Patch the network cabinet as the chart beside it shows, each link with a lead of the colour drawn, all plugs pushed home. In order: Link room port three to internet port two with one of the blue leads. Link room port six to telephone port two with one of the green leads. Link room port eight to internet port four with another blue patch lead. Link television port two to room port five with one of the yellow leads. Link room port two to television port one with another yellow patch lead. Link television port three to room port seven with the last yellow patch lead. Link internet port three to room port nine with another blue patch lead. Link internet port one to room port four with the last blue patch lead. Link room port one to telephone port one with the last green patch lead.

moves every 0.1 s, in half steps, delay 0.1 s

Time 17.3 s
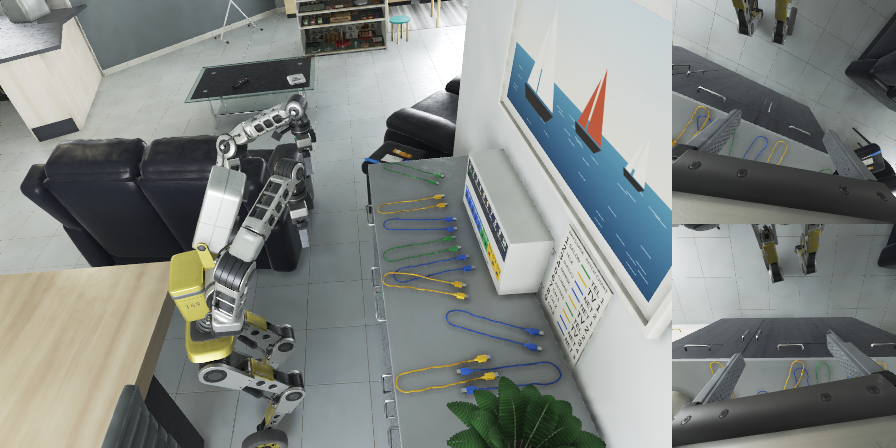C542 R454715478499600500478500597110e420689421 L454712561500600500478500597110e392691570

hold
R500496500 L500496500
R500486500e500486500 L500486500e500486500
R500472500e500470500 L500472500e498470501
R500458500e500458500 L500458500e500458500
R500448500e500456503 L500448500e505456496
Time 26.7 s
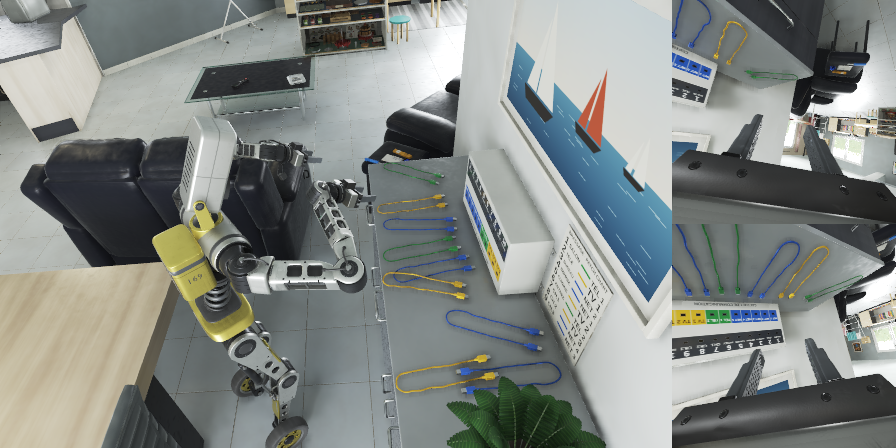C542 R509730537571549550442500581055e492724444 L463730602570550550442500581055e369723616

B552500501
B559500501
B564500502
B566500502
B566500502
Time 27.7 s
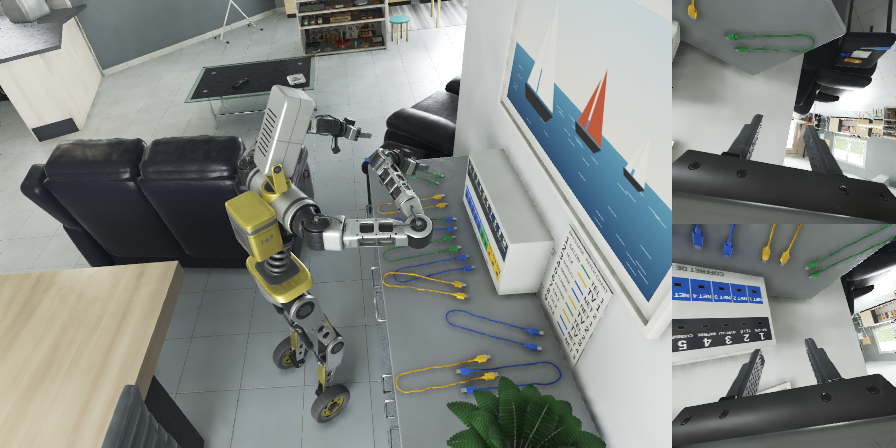C542 R560731575570550551441500581055e543724482 L513731640570550551441500581055e418723652

B524500501
B512500501
B503500495
B499500480
L500498497 B500500461
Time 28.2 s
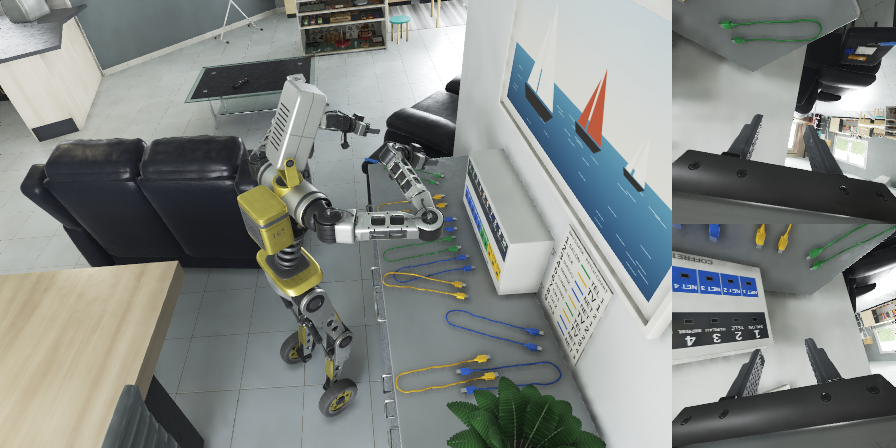C542 R566730576571550550443500582055e547724483 L520730642571550550443500582055e426723656

R503500497 B501500446
R503502497 L504502499 B501500439
R500500497 B500500439
B500500447
B500501461
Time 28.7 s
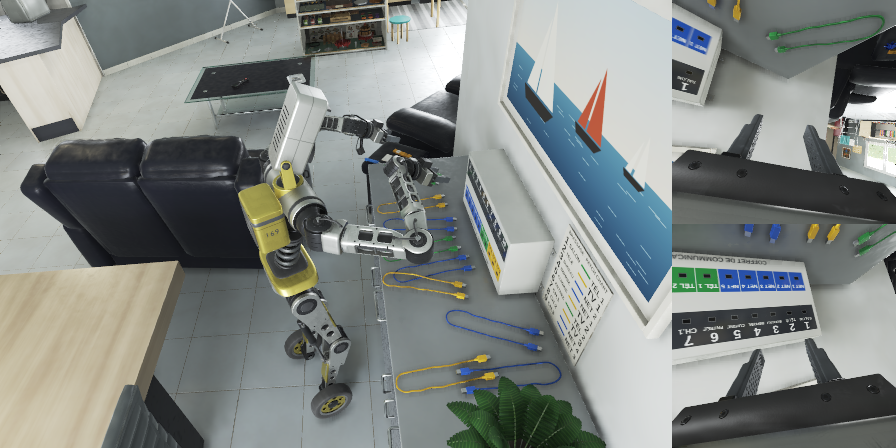C542 R572730547580550534461500592055e535724460 L542730620580550534461500592055e453723654

B500501480
R498500504
R498500504 L497500503
hold
L500500500
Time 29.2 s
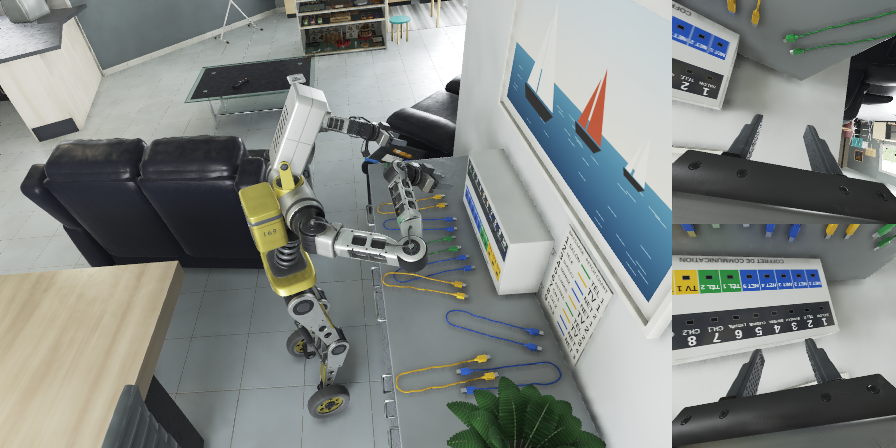C542 R573731543581550531464500593055e532724457 L544731617581550531464500593055e456723654

hold
hold
R506520513499508506482
R513542528499518508500
R519562544499526514500
R522572552498530517500
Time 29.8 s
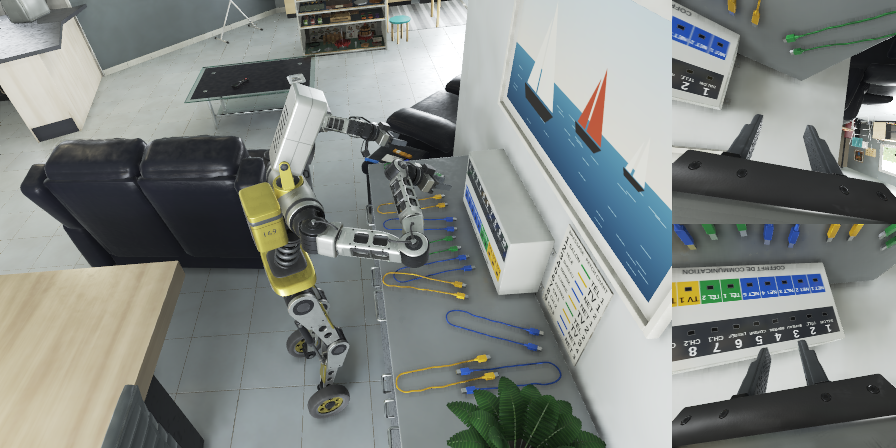C542 R575738548581555522475499597037e535726466 L544731617581550531464500593055e456723654

R523578553498532517500
R522580552498532517500e506524591
R518578547499528514500e499522581
R515576540499524511500e495524569
R511576529500518510500e492530553
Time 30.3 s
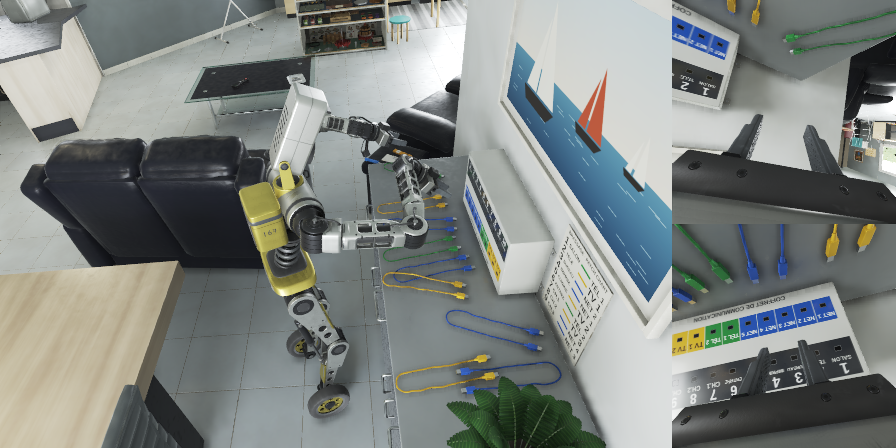C542 R581759561575566499502499600037e536733490 L544731617581550531464500593055e456723654

R508574522499512508500e491530539
R506574516499508506500e491528530
R506572513501508504500e491530523
R505560509500506503500
R504544507500504503500
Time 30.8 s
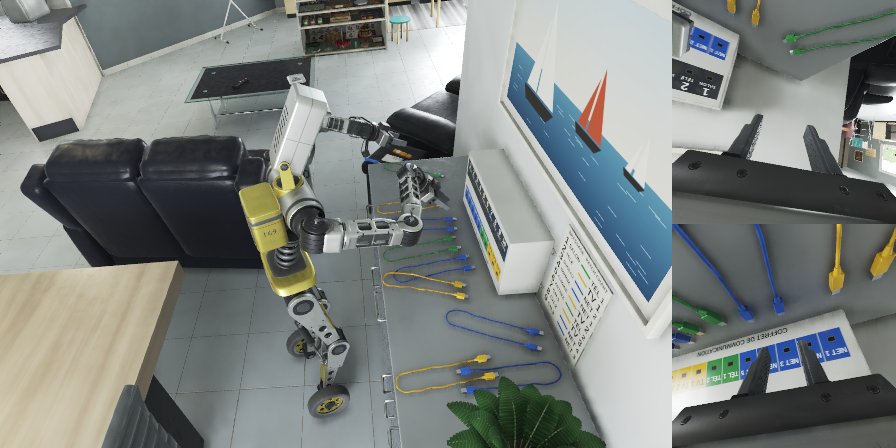C542 R583778565571570492512500599037e534741498 L544731617581550531464500593055e456723654

R501524504
hold
hold
R500500500
R502504499
R506526498
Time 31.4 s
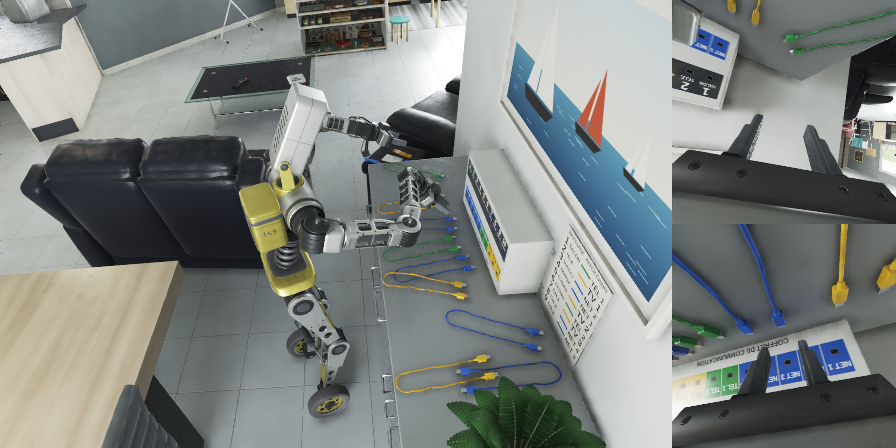C542 R583781566570571492513499599037e533742499 L544731617581550531464500593055e456723654

R513548497
R512550498
R506540501
R503530500
R500524500
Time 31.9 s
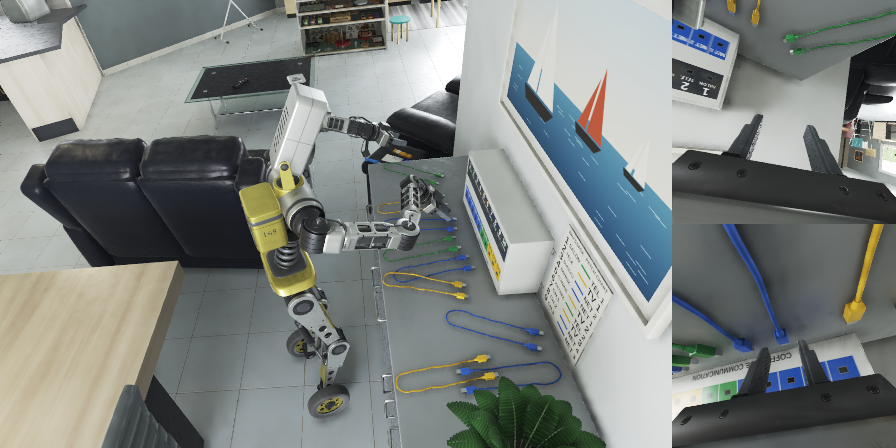C542 R585792565570571492513499599037e532748499 L544731617581550531464500593055e456723654

R500514500
hold
hold
R500500500498500501463
hold
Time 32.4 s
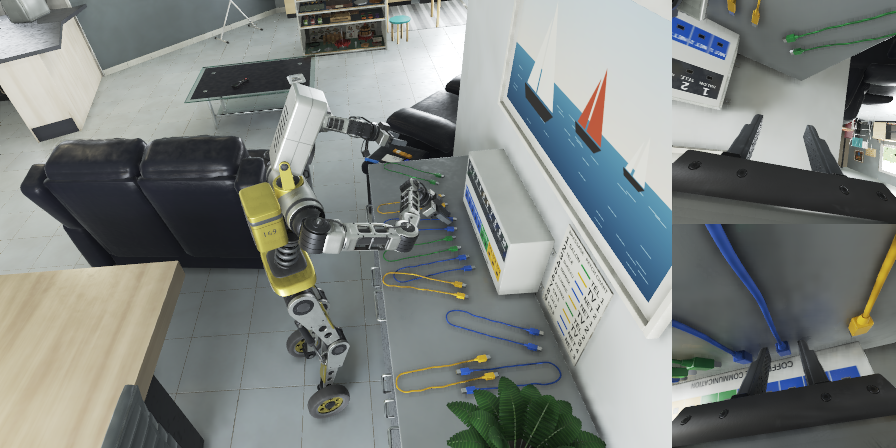C542 R585794565570571491513500599037e531748500 L544731617581550531464500593055e456723654

R500498500500500500500
hold
hold
hold
R497478500499500498500
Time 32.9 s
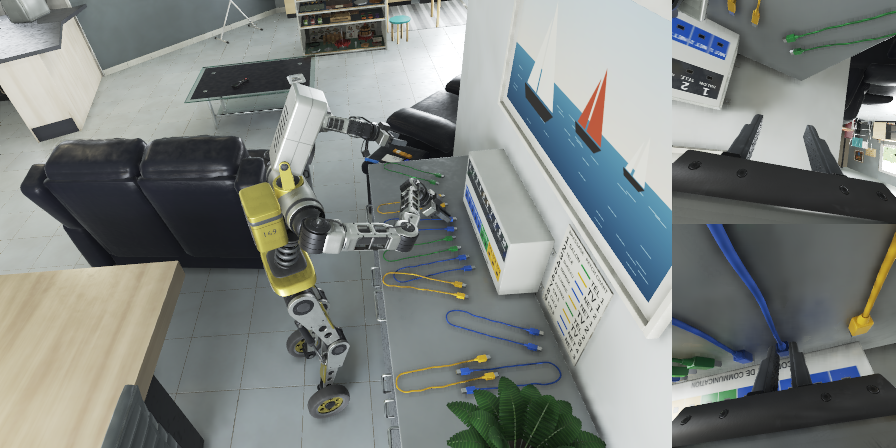C542 R585794565570571491513500599015e531748500 L544731617581550531464500593055e456723654

R493452501497498497500e509474495
R490426500496498495500e512462495
R487412500495498494500e512458498
R490398500490496490500e510454502
R495390497483494486500e509444505
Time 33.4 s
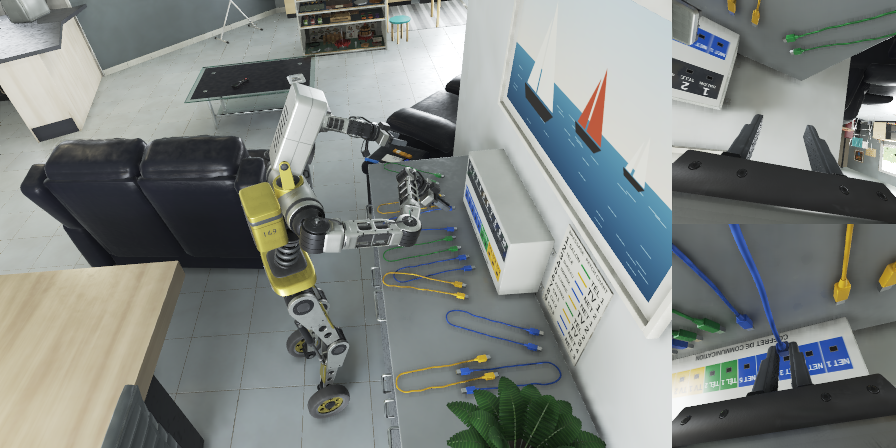C542 R582774565574566490510504599015e534739499 L544731617581550531464500593055e456723654

R499382496477490478500
R505376493471488472500
R506372492467490470500
R506372492466492468500e498426510
R506374492466494468500e495426509
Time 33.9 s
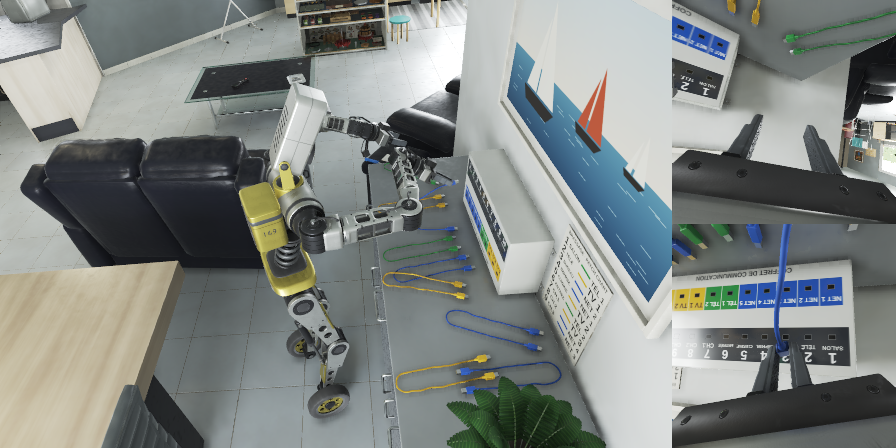C542 R583741564589543483505528596015e535722501 L544731617581550531464500593055e456723654

R506372492466496471500e491428508
R505372493466498471500e488432507
R504374492465500470500e484432508
R505374491462504467500e481434508
R504372489461508465500e478436511 L499502498498498501500
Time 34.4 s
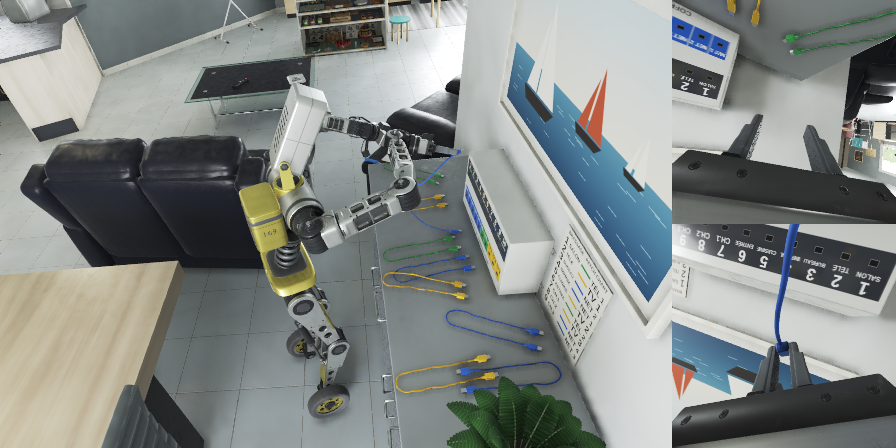C542 R585707561596509475516556581015e531703503 L544731617581550531464500593055e456723654

R502374490461512465500e475440513 L501508492488494505500
R502374490461516465500e472446516 L503518485475486510500
R501376489461520465500e470452517 L505526478464478516500
R500376490462524467500e468456521 L505530472457474520500
R497374490465526467500e469462525 L506532469453472521500
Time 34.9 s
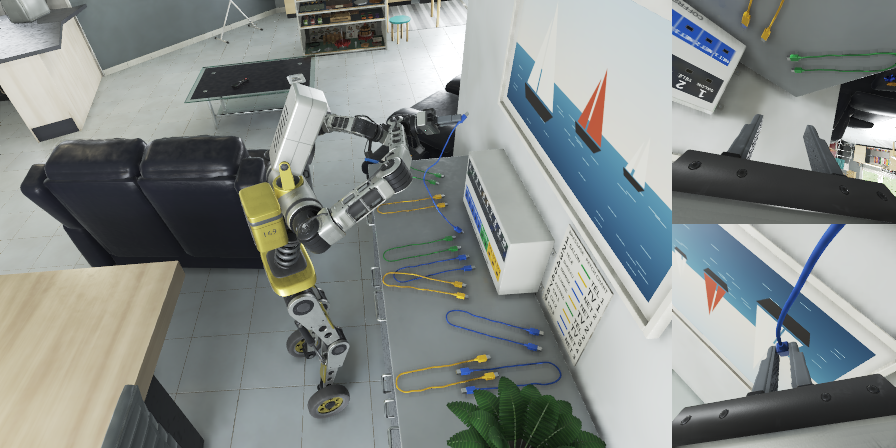C542 R585674559588468464547571552015e524689507 L545736613570566528450517585055e464724650

R497378490469528469500e470470527 L506534469453472521500
R498398491474526475500 L504534468453472521500
R496420495479520481500 L505532465453472521500
R487446503488512489500 L505530465453472521500
R479464512496504495500 L505528465453472521500
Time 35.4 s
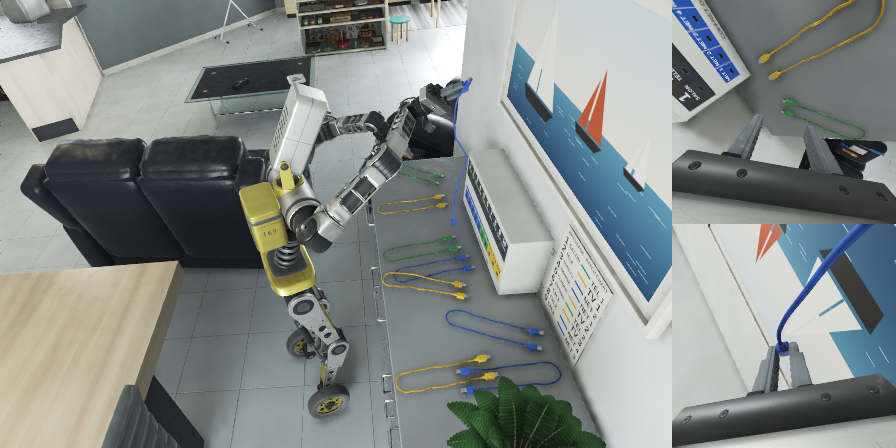C542 R584649557570443457570567525015e518684514 L546744604549586509425536556055e472728643

R476474515 L505528465453472521500
R476474515 L506528464453472521500
R476474515 L506528464453472521500
R476474515 L508526465453472518500
R476474518 L508524465453472518500
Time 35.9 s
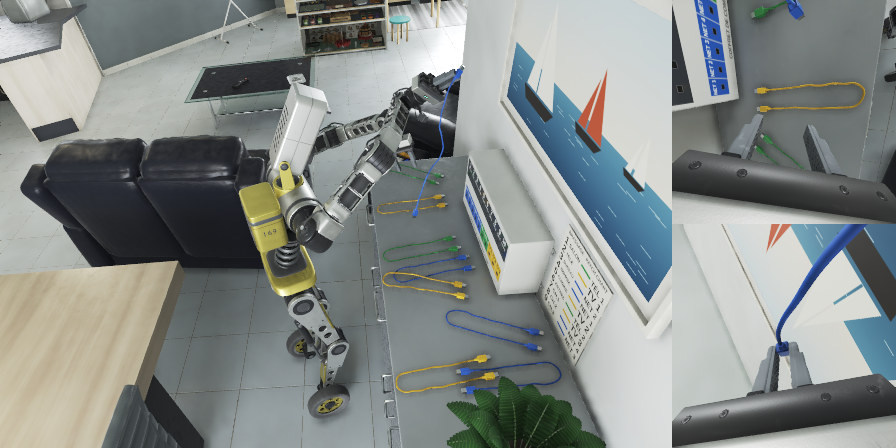C542 R577642561570443457570567525015e514682517 L548752594533592480408536517055e476735639

R476474515 L508524462453472521500
R474474516 L508524462453472521500
R476474515 L509524464453472521500
R476474515 L509522464453472521500e494538492
R476474515 L509520464454472520500e492536494
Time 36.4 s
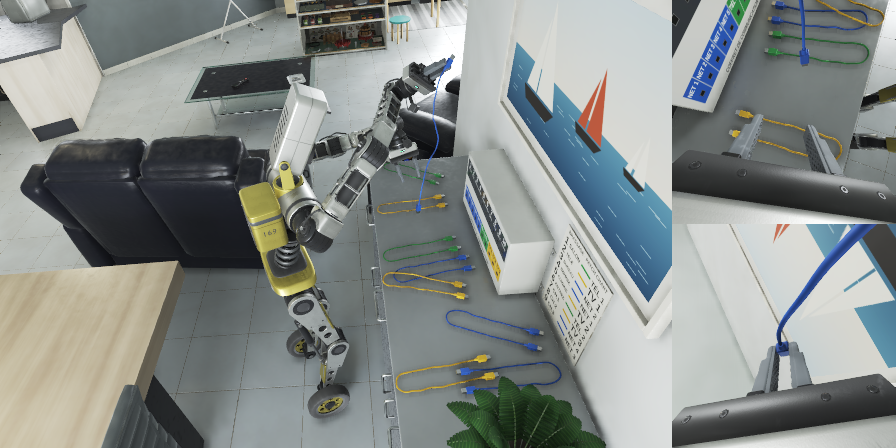C542 R571635565570443457570567525015e509680522 L550758584525582448403516480055e476745635

R476472515 L510516471460476517500
R476474515 L508512478469482513500
R485484510 L505508488482490507500
hold
hold
